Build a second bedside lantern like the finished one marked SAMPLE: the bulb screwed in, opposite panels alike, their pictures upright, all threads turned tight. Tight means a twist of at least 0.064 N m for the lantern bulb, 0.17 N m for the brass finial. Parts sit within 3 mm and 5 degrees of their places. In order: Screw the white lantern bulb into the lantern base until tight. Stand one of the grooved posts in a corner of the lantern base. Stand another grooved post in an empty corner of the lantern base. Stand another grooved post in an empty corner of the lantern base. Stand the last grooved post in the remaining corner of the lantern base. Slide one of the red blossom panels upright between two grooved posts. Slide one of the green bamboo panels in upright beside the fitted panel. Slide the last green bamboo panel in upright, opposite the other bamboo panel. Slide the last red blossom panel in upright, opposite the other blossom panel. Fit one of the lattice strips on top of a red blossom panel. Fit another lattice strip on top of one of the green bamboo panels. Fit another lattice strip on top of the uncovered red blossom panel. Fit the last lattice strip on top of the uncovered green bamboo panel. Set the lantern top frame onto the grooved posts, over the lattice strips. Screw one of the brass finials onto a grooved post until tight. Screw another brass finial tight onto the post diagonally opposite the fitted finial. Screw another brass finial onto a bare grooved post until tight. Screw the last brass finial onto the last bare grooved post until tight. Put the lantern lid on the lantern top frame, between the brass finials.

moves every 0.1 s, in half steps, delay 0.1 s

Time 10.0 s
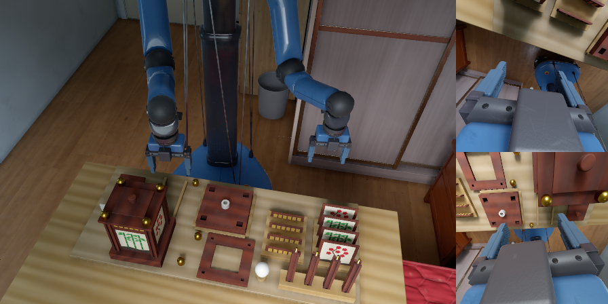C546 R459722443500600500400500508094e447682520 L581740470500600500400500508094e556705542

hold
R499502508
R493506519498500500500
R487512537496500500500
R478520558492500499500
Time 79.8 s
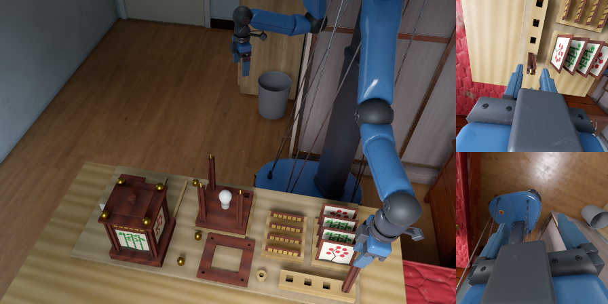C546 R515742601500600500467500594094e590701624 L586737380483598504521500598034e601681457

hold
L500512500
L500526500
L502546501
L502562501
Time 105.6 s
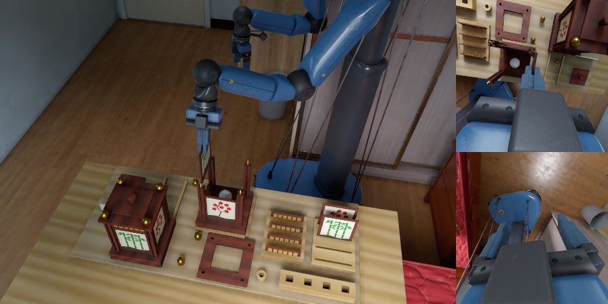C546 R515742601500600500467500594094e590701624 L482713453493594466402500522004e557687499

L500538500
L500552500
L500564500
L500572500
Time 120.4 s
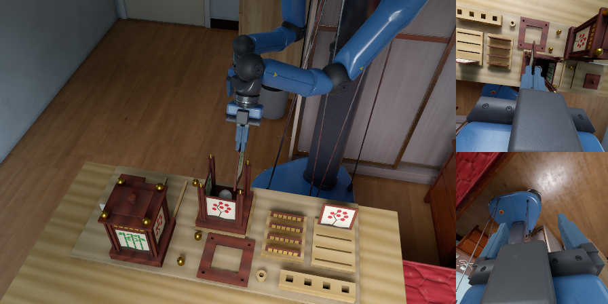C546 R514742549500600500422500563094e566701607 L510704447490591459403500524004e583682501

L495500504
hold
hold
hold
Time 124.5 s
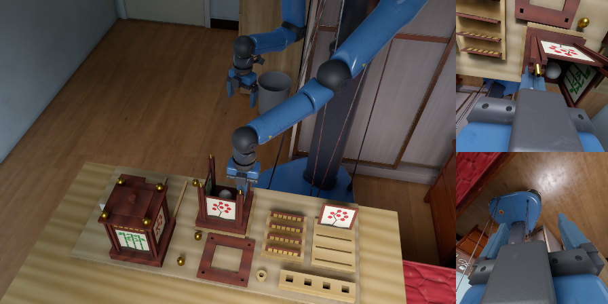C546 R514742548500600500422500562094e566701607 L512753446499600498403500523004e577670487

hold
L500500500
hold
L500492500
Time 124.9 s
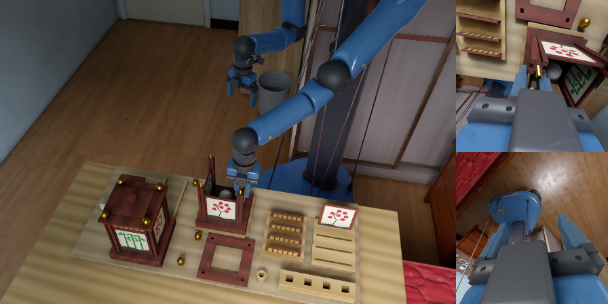C546 R514742548500600500422500562094e566701607 L512754446500600498403500523022e577671487

L500480500
L504468499500502500500
L512458499500506500500
L530462497497516500500
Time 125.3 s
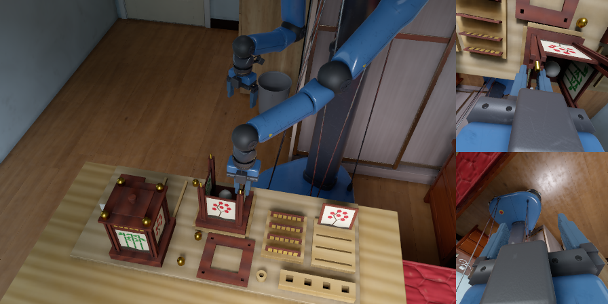C546 R514742548500600500422500562094e566701607 L512750446499600498403500523022e579673488

L552482495496530501500
L572500492494542502500
L589508486494552502500
L599512486494558505500
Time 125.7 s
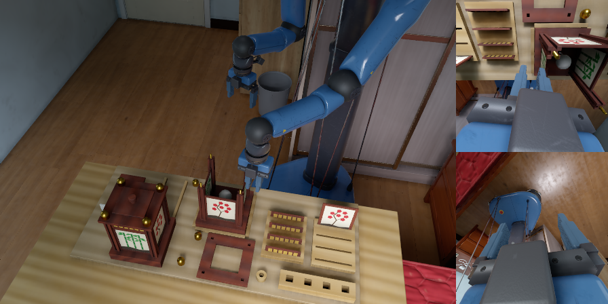C546 R514742548500600500422500562094e566701607 L523745444497600495410500543022e590684493

L604514487494562505500
L606514486494562505500
L604512487495562507500
L603512488495562507500
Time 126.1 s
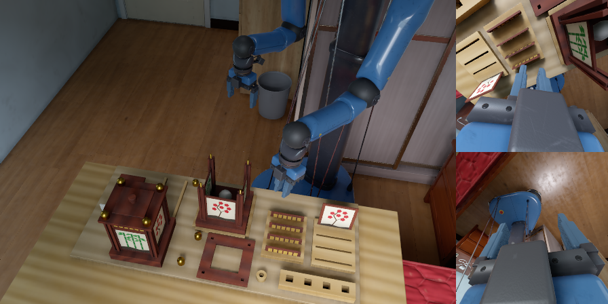C546 R514742548500600500422500562094e566701607 L545747441490599493439500579022e610695500

L601512489496562508500
L601512489498562507500
L599512491498560507500
L588510492499554508500
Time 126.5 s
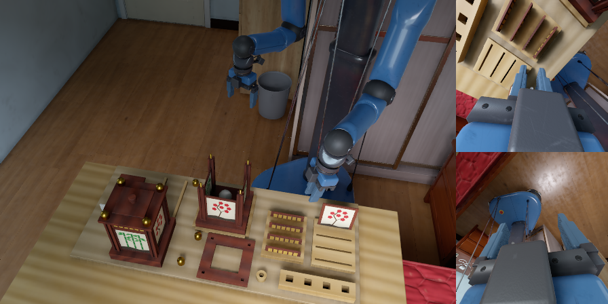C546 R514742548500600500422500562094e566701607 L568750439481598497482500598022e624700506

L571508493499544506500
L552506495500532503500
L533504497501520502500
L519502498500512500500
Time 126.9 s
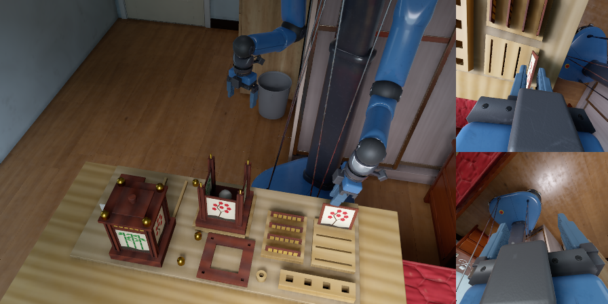C546 R514742548500600500422500562094e566701607 L585752437476597504516500599022e630701508

hold
L501500502
hold
hold
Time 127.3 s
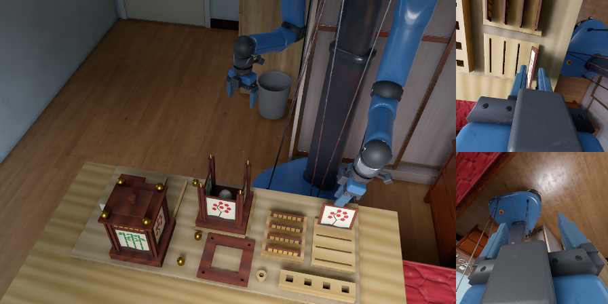C546 R514742548500600500422500562094e566701607 L587752437476597505521500598022e630701508

L500512500
L502526499
L502538499
L500546500500498500500
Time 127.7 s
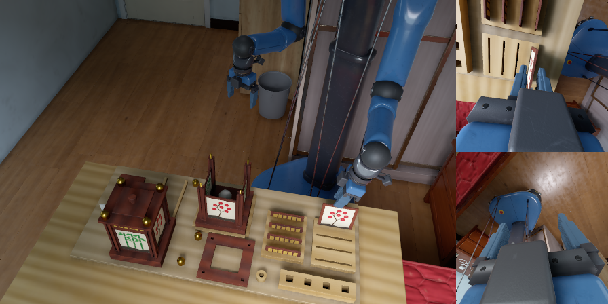C546 R514742548500600500422500562094e566701607 L587755437476597505521500598022e630701508

L501540502
L501528502
L500514500
hold
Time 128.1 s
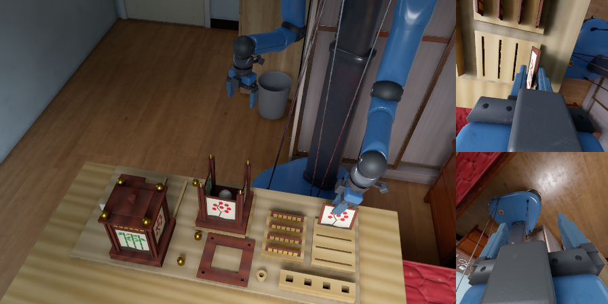C546 R514742548500600500422500562094e566701607 L587764437476597505520500598022e630701509

hold
L500498500500500500478
hold
hold
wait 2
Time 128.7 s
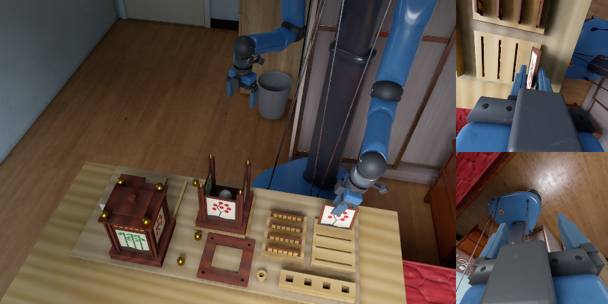C546 R514742548500600500422500562094e566701607 L587764437476597505520500598015e630701508

hold
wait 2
L500498500
L500488500
L500474500
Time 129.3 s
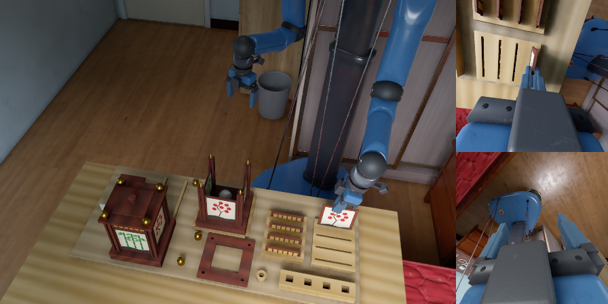C546 R514742548500600500422500562094e566701607 L587764437476597505520500598004e630701508

L500452500
L494430499
L476416501
L456414502
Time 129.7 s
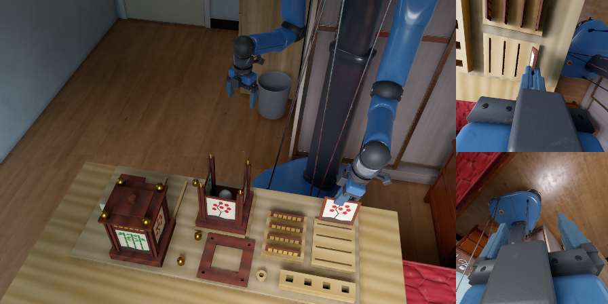C546 R514742548500600500422500562094e566701607 L586751437476597505520500598004e630701508

L433428502
L413444502
L405454506
L406458510
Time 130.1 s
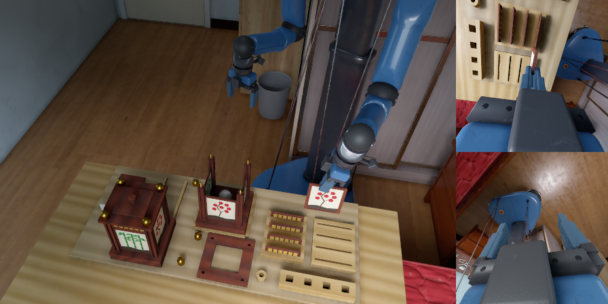C546 R514742548500600500422500562094e566701607 L570736438477597505520500598004e624700502

L407458517501502502500
L408456522
L409458526
L409458530
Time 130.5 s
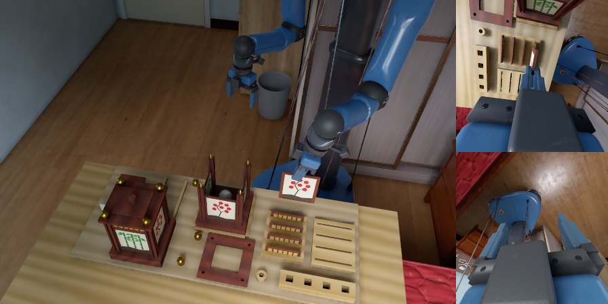C546 R514742548500600500422500562094e566701607 L549727441477597505521500598004e613696496

L410460535
L411460539
L414460542
L417460547
